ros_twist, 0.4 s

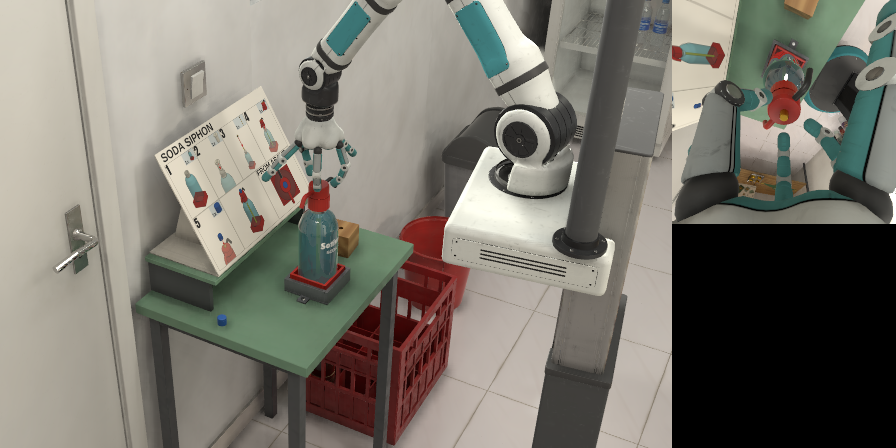R 528 -138 295, 0 0 -100, -80 60 0, 55, tips 0 -36 146, 113 -37 129, 21 29 146, -21 29 147, -112 -36 129. Camera -114 1542 1311, 28 -80 -53, -94 -35 2

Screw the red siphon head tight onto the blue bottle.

twist: {linear: {x: -0.001, y: -0.001, z: -0.051}, angular: {x: 0.00, y: 0.00, z: 0.23}}
gripper: {position: 0.041}
thumb: {thumb_x: 0.000, thumb_y: 0.013, thumb_z: 0.000}
index: {index_x: 0.000, index_y: 0.000, index_z: 0.000}
middle: {middle_x: -0.008, middle_y: -0.010, middle_z: 0.001}
ring: {ring_x: 0.012, ring_y: -0.015, ring_z: 0.000}
little: {little_x: 0.000, little_y: 0.000, little_z: 0.000}
